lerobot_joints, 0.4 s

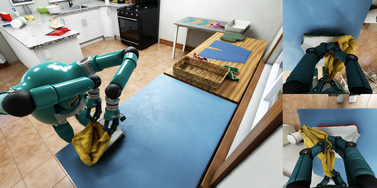R joints 142 25 -91 100 115 -91 3, 359 47 936, 4 -31 -95, -10 95 -31, 0, tips 0 -10 145, 12 2 146, -12 4 147. L joints 129 63 -92 105 -67 64 -18, 502 61 938, 4 -30 -95, 11 -95 30, 0, tips 0 5 145, 12 4 144, -12 -7 148. Torso joints 387. Base. Camera 924 -130 1574, -52 54 -66, 74 68 -3
{"right_j1.pos": 142.2, "right_j2.pos": 24.8, "right_j3.pos": -91.0, "right_j4.pos": 99.7, "right_j5.pos": 115.4, "right_j6.pos": -90.8, "right_j7.pos": 2.9, "right_grip.pos": 0, "right_thumb_x.pos": 0.0, "right_thumb_y.pos": -10.3, "right_thumb_z.pos": 145.4, "right_index_x.pos": 11.5, "right_index_y.pos": 1.9, "right_index_z.pos": 145.6, "right_middle_x.pos": -11.5, "right_middle_y.pos": 3.7, "right_middle_z.pos": 147.0, "left_j1.pos": 129.3, "left_j2.pos": 63.5, "left_j3.pos": -92.4, "left_j4.pos": 105.2, "left_j5.pos": -67.2, "left_j6.pos": 63.8, "left_j7.pos": -18.4, "left_grip.pos": 0, "left_thumb_x.pos": 0.0, "left_thumb_y.pos": 5.0, "left_thumb_z.pos": 144.9, "left_index_x.pos": 11.5, "left_index_y.pos": 3.9, "left_index_z.pos": 144.4, "left_middle_x.pos": -11.5, "left_middle_y.pos": -7.0, "left_middle_z.pos": 147.5, "t1.pos": 387.2, "forward.pos": 0.0, "left.pos": 0.0, "turn_left.pos": 0.0}

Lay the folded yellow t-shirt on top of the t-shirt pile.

{"right_j1.pos": 142.0, "right_j2.pos": 22.3, "right_j3.pos": -91.5, "right_j4.pos": 97.9, "right_j5.pos": 115.1, "right_j6.pos": -91.2, "right_j7.pos": 3.4, "right_grip.pos": 0, "right_thumb_x.pos": 0.0, "right_thumb_y.pos": 15.0, "right_thumb_z.pos": 130.9, "right_index_x.pos": 11.5, "right_index_y.pos": -15.8, "right_index_z.pos": 135.7, "right_middle_x.pos": -11.5, "right_middle_y.pos": -17.2, "right_middle_z.pos": 135.4, "left_j1.pos": 127.7, "left_j2.pos": 65.4, "left_j3.pos": -92.4, "left_j4.pos": 106.8, "left_j5.pos": -67.9, "left_j6.pos": 61.9, "left_j7.pos": -19.3, "left_grip.pos": 0, "left_thumb_x.pos": 0.0, "left_thumb_y.pos": -19.2, "left_thumb_z.pos": 130.3, "left_index_x.pos": 11.5, "left_index_y.pos": 18.6, "left_index_z.pos": 135.4, "left_middle_x.pos": -11.5, "left_middle_y.pos": 16.3, "left_middle_z.pos": 135.1, "t1.pos": 387.2, "forward.pos": 0.1, "left.pos": 0.1, "turn_left.pos": 0.0}
